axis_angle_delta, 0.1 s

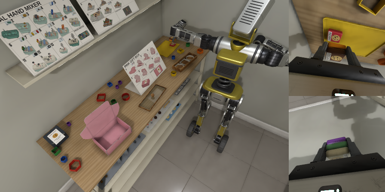R 379 -100 142, 41 0 -91, 0 100 0, 56. L 384 665 94, 2 40 -92, -100 4 0, 56. Base. Camera -1156 -149 1133, 50 44 -74, 57 -81 -10

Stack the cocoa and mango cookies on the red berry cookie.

right position: 0.0 0.0 0.0; gripper: 4.8
left position: 1.0 0.2 0.4; rotation: 0.53 -0.26 -0.81 1.3; gripper: 5.0
base: 0.0 0.0 0.0
